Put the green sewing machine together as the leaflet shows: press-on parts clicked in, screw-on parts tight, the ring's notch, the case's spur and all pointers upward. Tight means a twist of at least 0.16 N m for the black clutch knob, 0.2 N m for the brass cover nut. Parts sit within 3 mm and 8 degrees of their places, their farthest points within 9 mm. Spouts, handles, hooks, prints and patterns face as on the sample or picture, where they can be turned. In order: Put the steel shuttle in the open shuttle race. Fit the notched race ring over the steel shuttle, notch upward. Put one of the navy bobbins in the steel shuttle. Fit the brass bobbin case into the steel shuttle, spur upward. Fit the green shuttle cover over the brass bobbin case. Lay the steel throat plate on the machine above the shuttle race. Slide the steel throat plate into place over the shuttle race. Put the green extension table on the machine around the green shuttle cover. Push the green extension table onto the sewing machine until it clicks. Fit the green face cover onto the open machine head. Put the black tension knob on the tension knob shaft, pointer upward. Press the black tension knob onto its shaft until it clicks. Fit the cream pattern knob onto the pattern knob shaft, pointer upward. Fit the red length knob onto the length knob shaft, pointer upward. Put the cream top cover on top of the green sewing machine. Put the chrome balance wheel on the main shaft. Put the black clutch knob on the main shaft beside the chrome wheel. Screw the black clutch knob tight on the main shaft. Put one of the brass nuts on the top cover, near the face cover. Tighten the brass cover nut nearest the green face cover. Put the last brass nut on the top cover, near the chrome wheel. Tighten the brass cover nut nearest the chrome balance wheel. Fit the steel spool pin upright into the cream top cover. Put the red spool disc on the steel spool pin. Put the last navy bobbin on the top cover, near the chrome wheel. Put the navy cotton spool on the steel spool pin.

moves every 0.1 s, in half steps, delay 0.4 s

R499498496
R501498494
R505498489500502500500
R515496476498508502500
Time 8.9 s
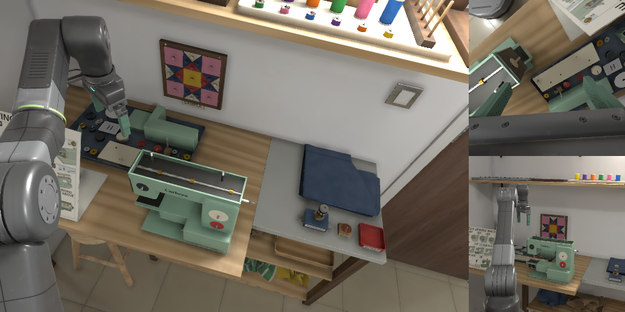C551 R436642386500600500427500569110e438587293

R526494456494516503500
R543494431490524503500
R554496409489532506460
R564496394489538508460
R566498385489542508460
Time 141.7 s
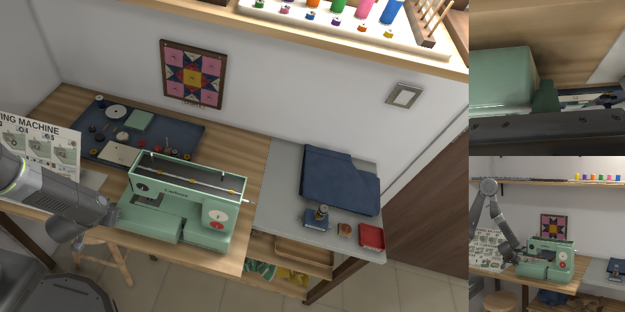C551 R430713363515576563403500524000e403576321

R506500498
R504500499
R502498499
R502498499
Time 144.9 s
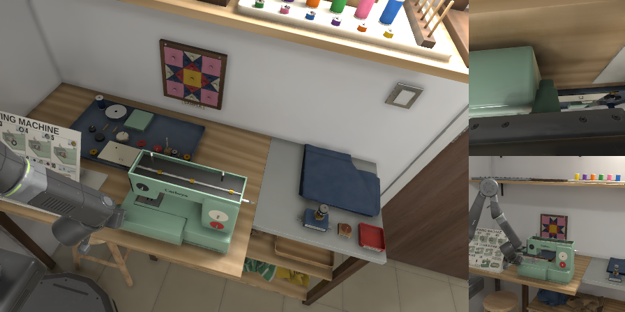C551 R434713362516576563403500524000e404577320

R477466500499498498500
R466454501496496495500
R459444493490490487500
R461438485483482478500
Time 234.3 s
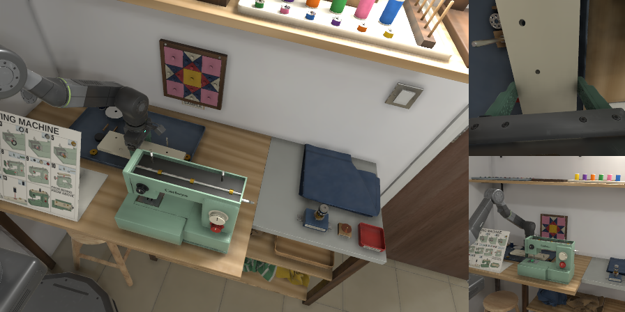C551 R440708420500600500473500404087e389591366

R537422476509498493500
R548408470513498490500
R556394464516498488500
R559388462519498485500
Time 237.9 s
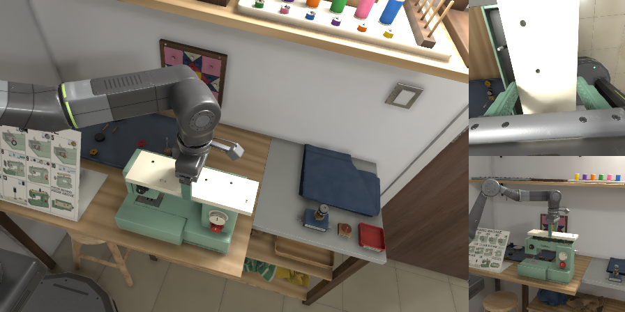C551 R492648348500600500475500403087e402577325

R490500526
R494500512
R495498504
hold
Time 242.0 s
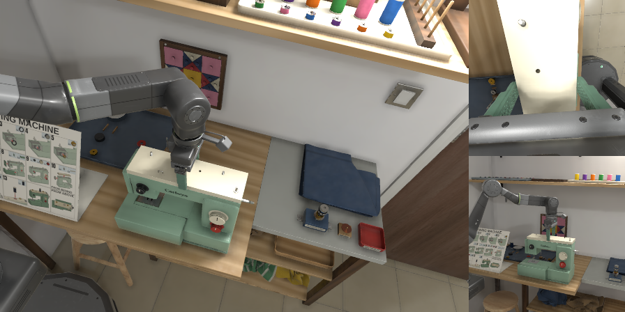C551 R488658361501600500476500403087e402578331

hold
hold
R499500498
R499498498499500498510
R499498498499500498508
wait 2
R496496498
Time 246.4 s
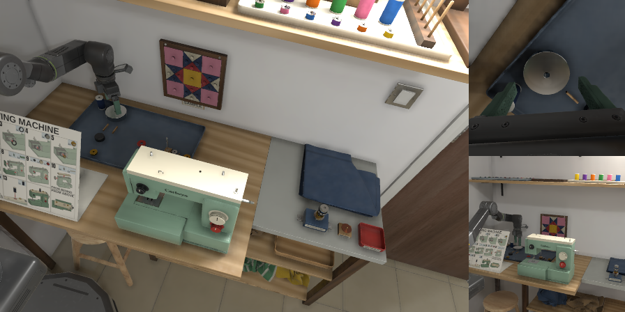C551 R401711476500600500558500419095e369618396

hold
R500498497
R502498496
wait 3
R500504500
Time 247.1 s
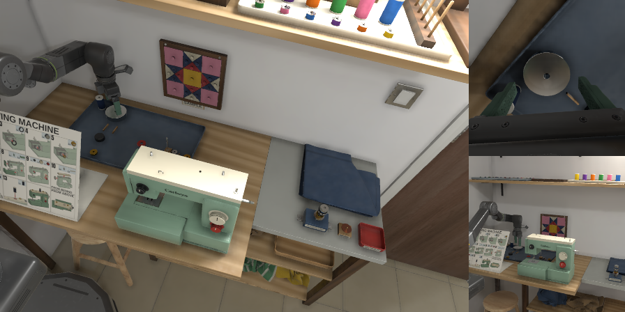C551 R401711476500600500558500419095e369618396

R500512500
R500526500
R500536500
R500538500
R500532500
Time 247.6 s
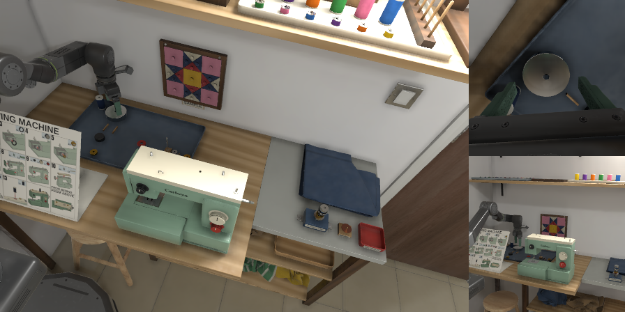C551 R401712476500600500558500419095e369619396

R500522497
R500512497
hold
hold
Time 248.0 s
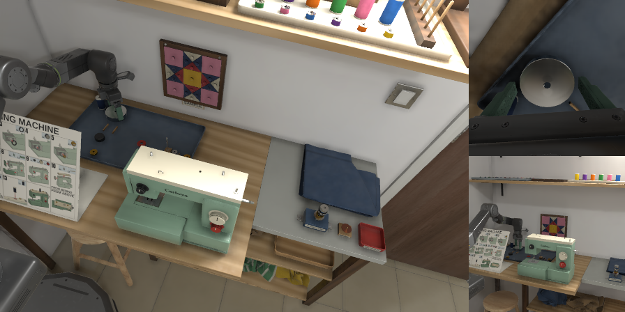C551 R401720477500600500558500419095e370623398

R499498498500500500460
R499498498500500500460
R499498498500500500460
R499498498500500500460
R499498498500500500490
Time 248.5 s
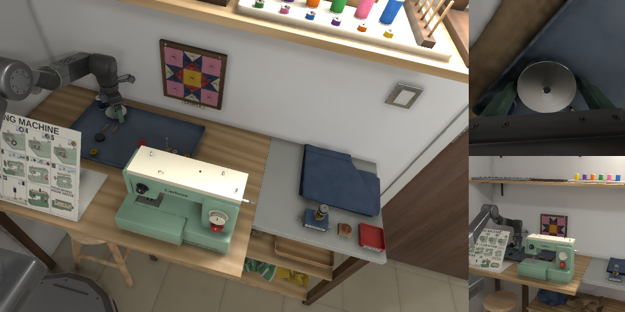C551 R402722477500600500558500419095e370624399

R499498498500500500490
R499498498500500500490
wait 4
R502488499
R500476497
R501454494500502500500
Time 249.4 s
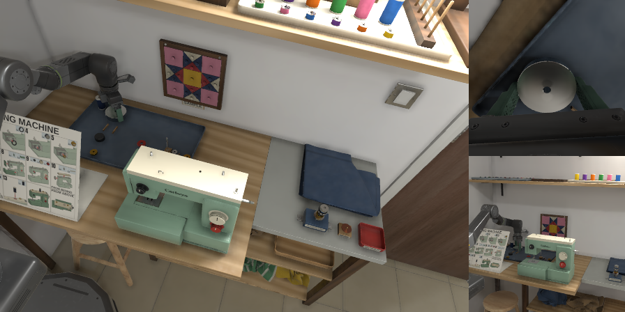C551 R401722477500600500558500418083e370624399

R499438488498506504500
R500436470493516511500
R499442450486528518500
R493450429478542530500
R483454412469552539500
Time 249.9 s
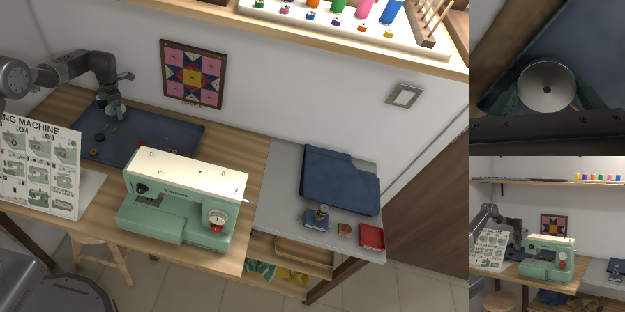C551 R401716476500600499557500418083e370620397

R475464403464556545500
R468474403461558548500
R468478406458558550500
R469476410457558549500
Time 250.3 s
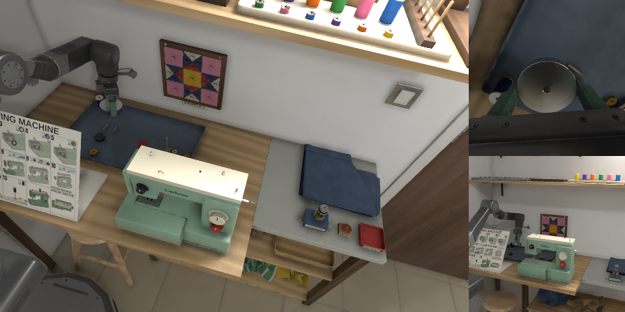C551 R400704464481598490535497406083e375612391

R472474415458556547500
R474476421460552546500
R479480438465542540500
R483486455473532531500
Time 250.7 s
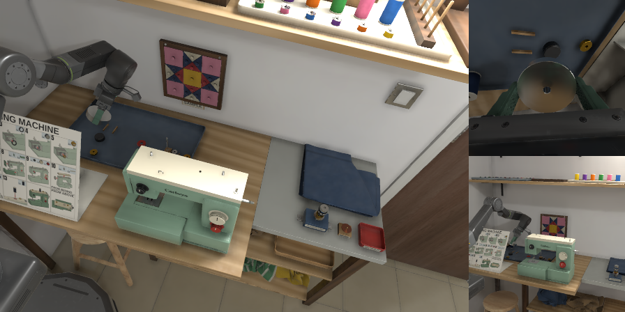C551 R394699444442579480498474403083e385608384

R489490473483520518500
R493494485492510509500
hold
hold
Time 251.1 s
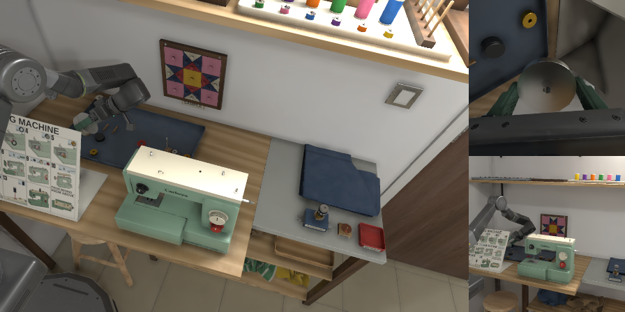C551 R390695431418555487479449417083e392605379

hold
hold
hold
hold
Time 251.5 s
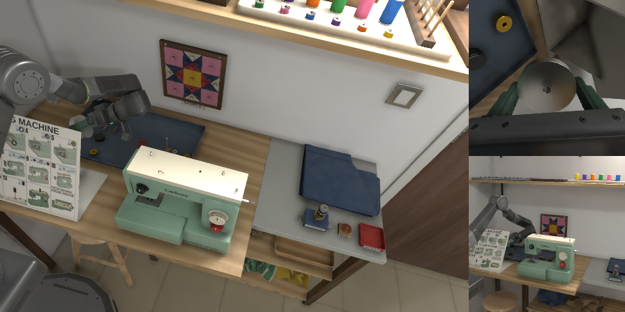C551 R388694427412547491476440424083e395605377

hold
R498494497
R498482497e501486502
R499466498e501470502
R499452498e500458500
R499446498e499456498
R499448498e499458498
R499458498e501462502
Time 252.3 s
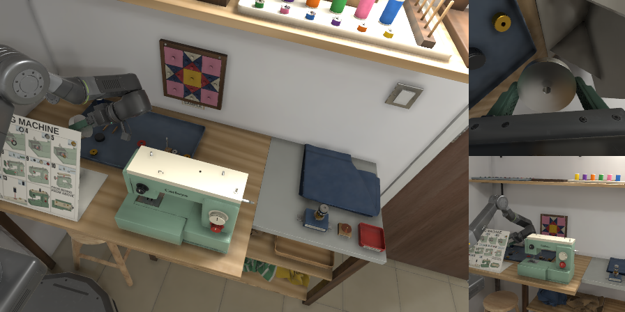C551 R388692427412547491476440424083e395601377

R497460500e502462503
R497456500e501460502
R499460498e502464503
R499474498e504474505
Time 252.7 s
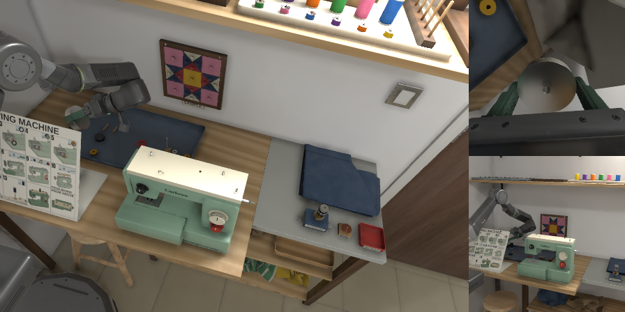C551 R388681427412547491476440423083e394591377

R499490498
hold
hold
hold
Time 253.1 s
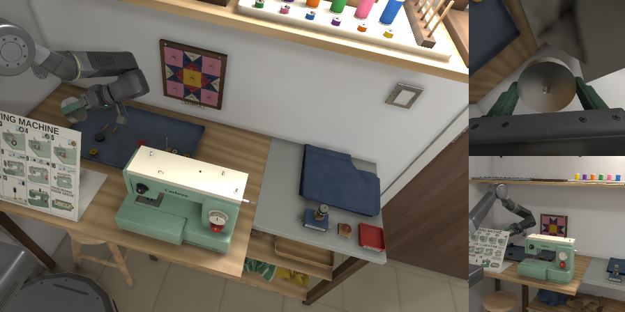C551 R388673427412547491476440423083e395583377

hold
B500499500
B500494500
B500488500
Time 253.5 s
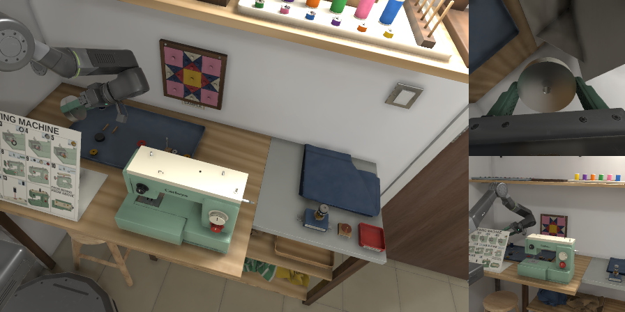C551 R388673427412547491476440423083e395583377

B500481500
B499474500
B499467500
B499462500
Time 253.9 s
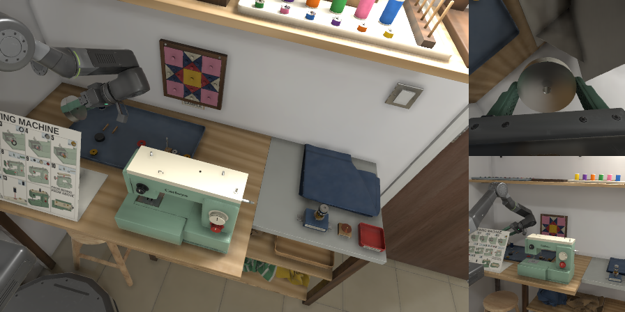C551 R389673427412547491476440424083e396583377

B500456500
B500451500
B499446500
R500498497 B499442500
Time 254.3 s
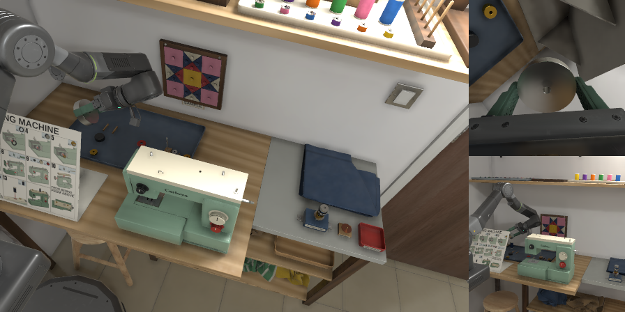C551 R401673424412547491476440423083e406583374

B499438501
B499435501
B499432500
B499429500
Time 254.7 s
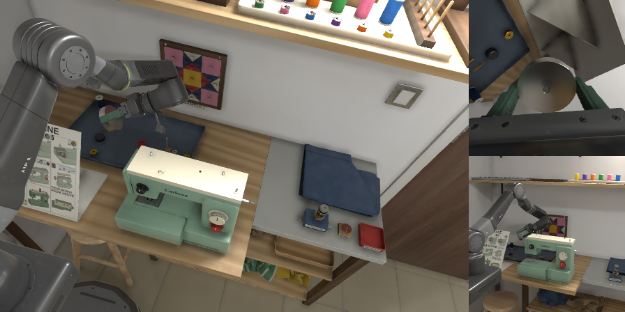C551 R425673417412547491476440423083e432583368

B499428500
B499427500
B499427500
B499428501
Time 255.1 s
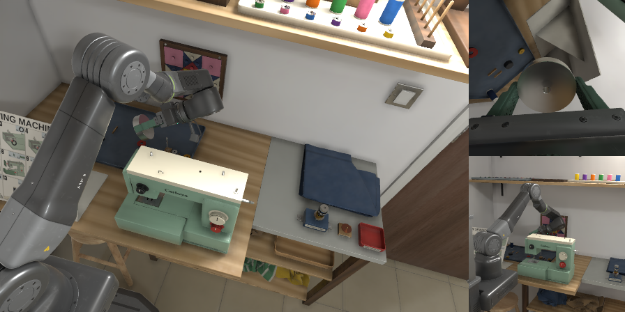C551 R450673411412547491476440423083e453583362

B499429500
B499430500
B499432500
B499435501
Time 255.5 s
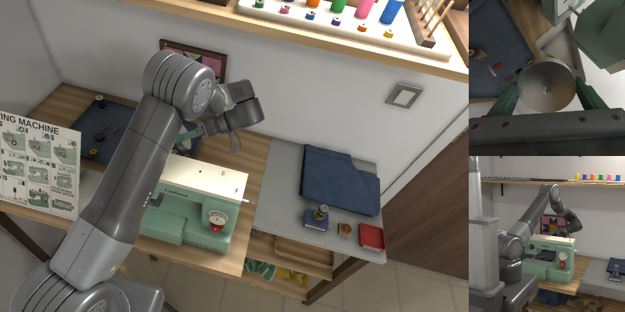C551 R485673403412547490477440423083e491583353

B499439500
B499443500
B499448500
B499453500
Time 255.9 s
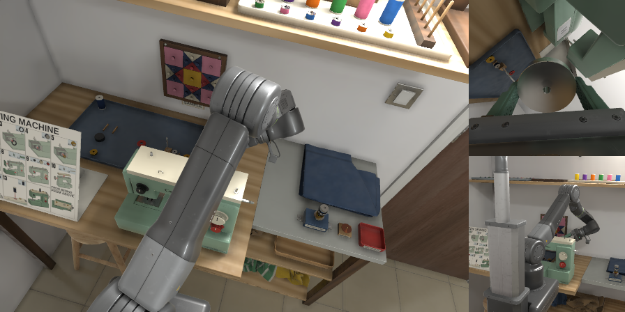C551 R513673395412547490477440423083e520583345

B499458500
B500464500
B500470500
B500477500
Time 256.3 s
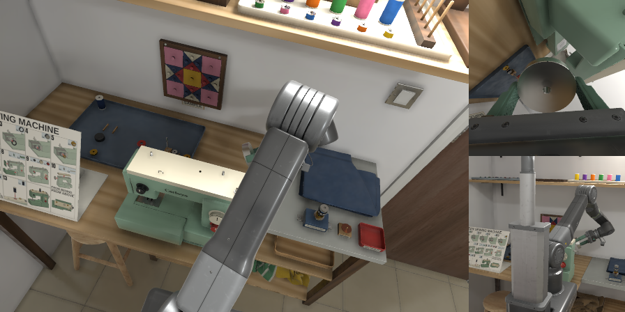C551 R533673390412547490477440423083e538583341

B499483501
B500490500
hold
hold
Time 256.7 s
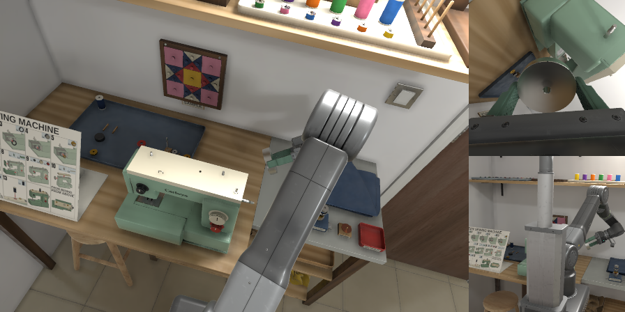C551 R549673386412547490477440423083e556583336

hold
hold
hold
hold
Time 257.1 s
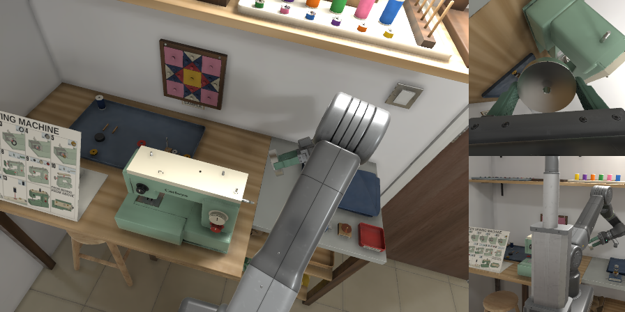C551 R551673386412547490477440423083e558583336

hold
R498498494498502501500
R499498486495504504500
R499498466487512510500
R499500443479520519500
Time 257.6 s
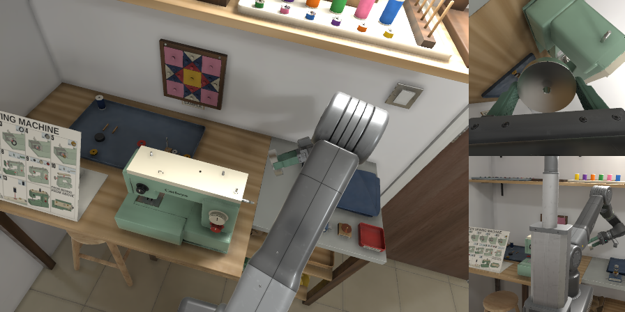C551 R551673386412547490477440423083e558583336

R501500416466528528500
R502502398457534536500
R496500390454540538500
R487498394454540538500
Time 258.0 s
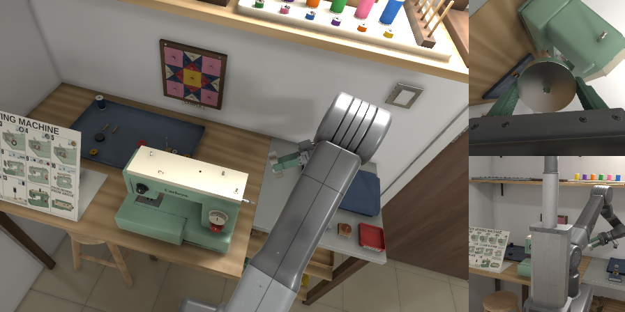C551 R551673382410543492475436427083e559583334

R480496412460532536500
R476496435469524532500
R469496463480514520500
R467496483489506511500
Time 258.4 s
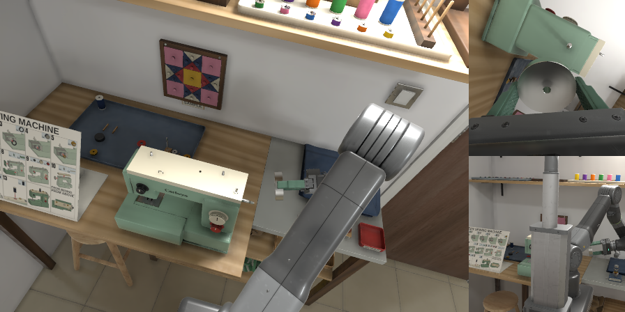C551 R551674359402517510480410461083e573582323

R471496495
R482498499
hold
hold
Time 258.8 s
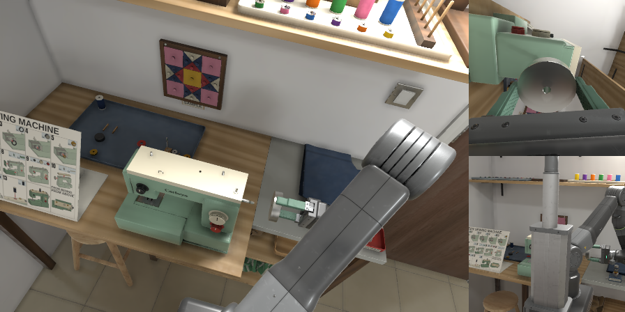C551 R546673348403502524494402481083e577583320

hold
R496498498501502502500
R490496497
R486496498
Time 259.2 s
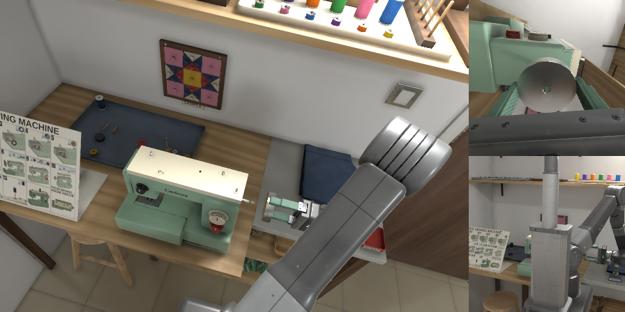C551 R542673348403500524495401484083e576582321

R486496498
R487498500500502500500
R487498500
R487498500
R487498503
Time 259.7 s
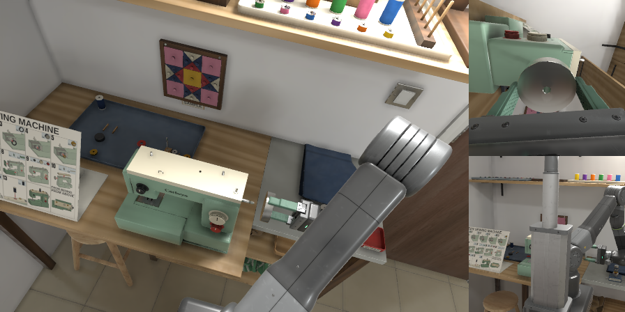C551 R541673347403500525496402483083e576582321

R487498503
R486498501
R486498501
R488498501
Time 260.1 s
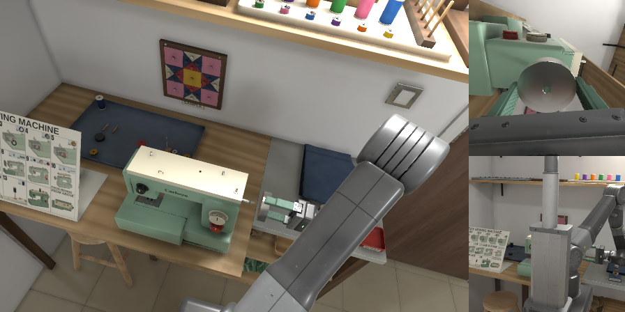C551 R538673348403500526496401483083e574582322

R493498500
R494498499
R494498499
R494498499
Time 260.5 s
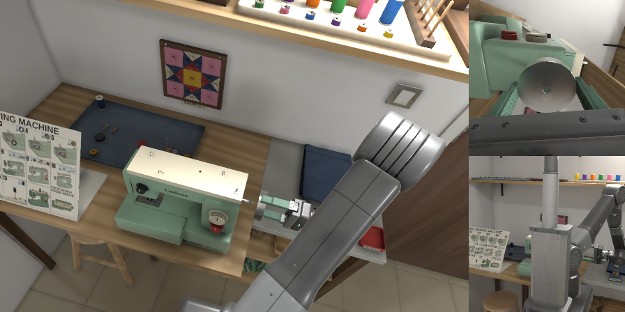C551 R536673349403500526496402483083e573581323

R493498498
R493498498
R494498499
R493498500
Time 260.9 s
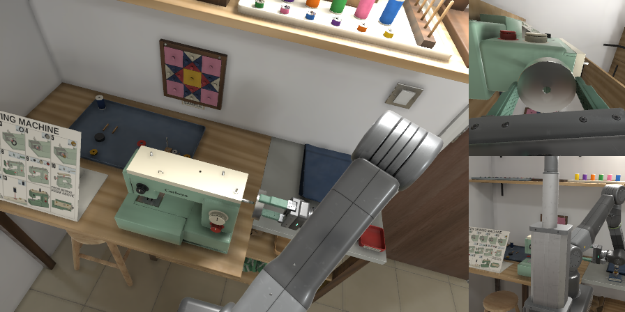C551 R535673349403500526496402483083e573581323

R490498500
R488498501
R488498501
R490498500
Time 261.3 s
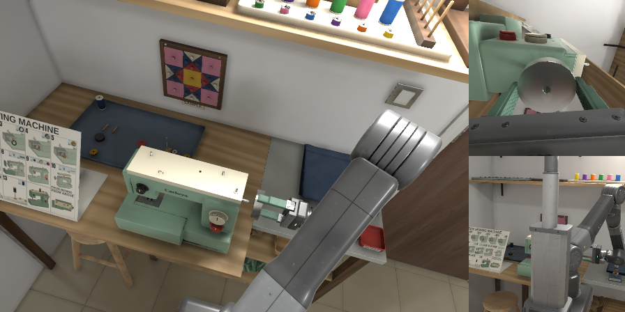C551 R534673349403500526496402483083e572581323

R493496500
R493496500
hold
R494498499
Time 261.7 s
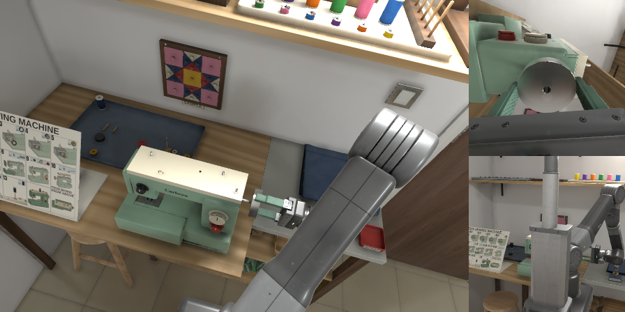C551 R532673349403500526496402483083e571581324

R494498499
R492498499
R490498500
R487498500
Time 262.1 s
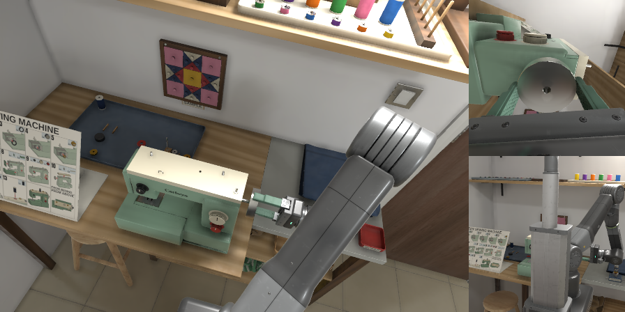C551 R531673350403500526496402483083e571581324

R487498500
R487498500
R489496499
R490496500
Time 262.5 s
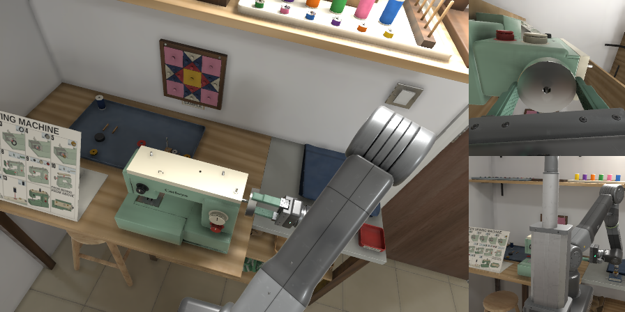C551 R530673350403500526496402483083e570581325

R489496499
R489498499
R492498499
R493496498
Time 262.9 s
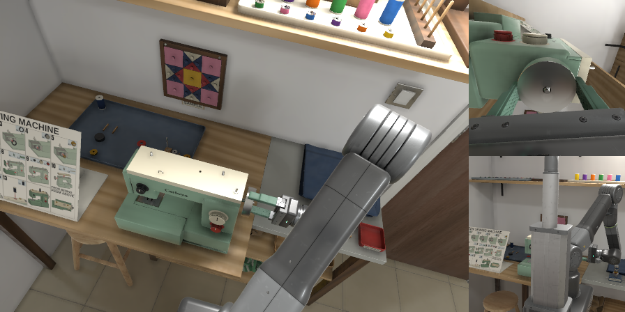C551 R528673351404500526496401483083e569580326

R493496498
hold
R493496498
hold
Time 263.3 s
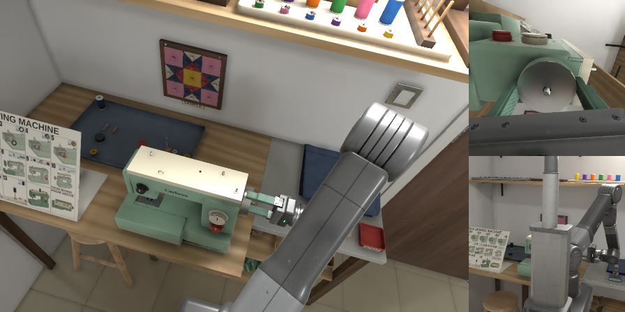C551 R527673351403500526496401483083e568580326

hold
R496496498
R499498498500500500510
R499498498500500500508
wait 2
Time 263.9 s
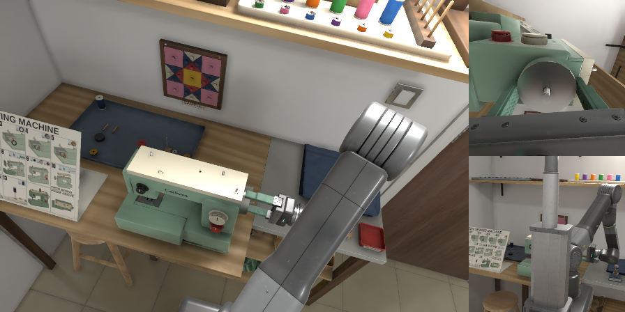C551 R526673351403500526495401483083e568580326

hold
R506500498
R516500495
R535500490502498499500
R551500491503498498500
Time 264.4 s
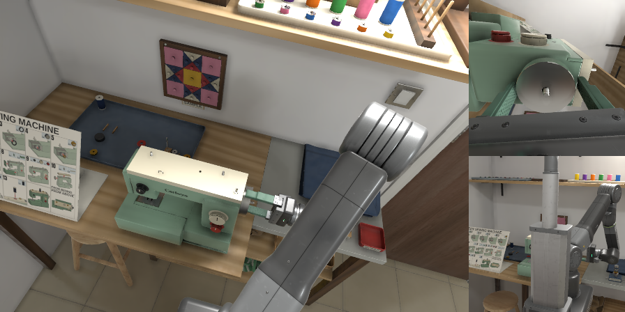C551 R526673351403500526496401483091e568580326

R555506506506494495500
R552512525508486491500
R551520554514478482500
R547524577520470474460
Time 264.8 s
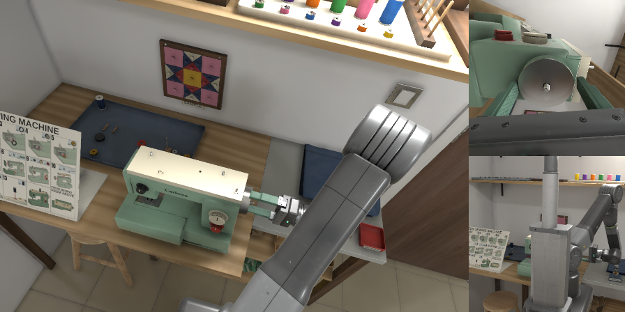C551 R532673350403500525495402483091e572581324

R514530593524460466460
R473534599527452459460
R430534589528450458466
R402530573530450460500
